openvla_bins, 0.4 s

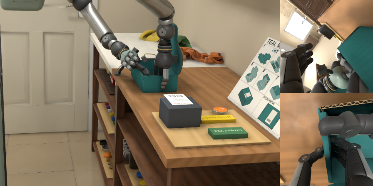R 97 -31 1927, -4 96 29, -21 -29 93, 8, tips 0 -6 143, 23 19 146, 0 20 146, -23 20 146. L 4 -101 1886, 42 41 -81, 69 43 58, 66, tips 0 39 144, 23 -45 147, 0 -45 147, -23 -45 146. Base. Camera 1489, 5 -95 -32

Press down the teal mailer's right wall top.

128 128 128 128 128 128 10 128 128 128 128 128 128 128 128 128 128 128 128 127 135 130 128 128 128 166 128 133 128 128 128 128 128 128 128 128 128 128 128 128 128
